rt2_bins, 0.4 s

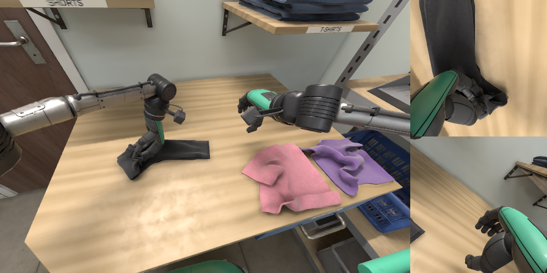R 488 -222 933, 31 1 -95, 95 3 31, 52, tips 15 13 124, 21 80 125, 4 80 125, -13 80 122, -28 83 110. L 483 113 836, -44 78 -44, -21 38 90, 1, tips 18 -42 123, 23 -58 125, 4 -58 125, -13 -53 122, -28 -54 109. Base. Head -12 36. Camera 169 -18 1233, 66 -17 -73, -20 -98 4

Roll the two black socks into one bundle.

0 128 128 128 128 128 128 118 128 128 128 128 128 128 128 128 128 128 128 128 128 128 128 130 124 126 132 131 127 255 128 128 128 128 128 128 128 128 128 127 129 128 128 128 128 128 128 128 128 128
